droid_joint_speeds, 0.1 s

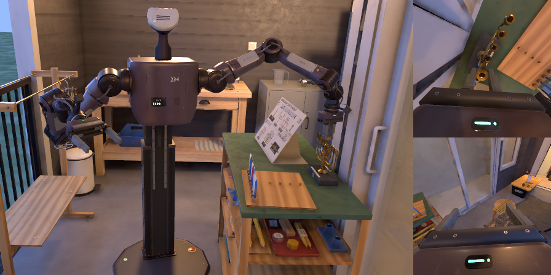R joints -8 44 36 130 -66 -3 -113, 493 -265 324, 77 54 -34, 58 -81 3, 110. L joints 5 120 -48 72 -55 40 -101, 253 733 209, 3 1 -100, 13 -99 -1, 26. Torso joints 763. Base. Camera 1600 -259 725, -90 27 -33, 28 96 4

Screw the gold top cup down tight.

[0.00, 0.00, 0.00, 0.00, 0.00, 0.00, 0.00, 0.00, -0.37, 0.25, -0.16, 0.15, 0.69, 0.26, -1.56, 0.82, 0.000, 0.000, 0.000, 0.00]
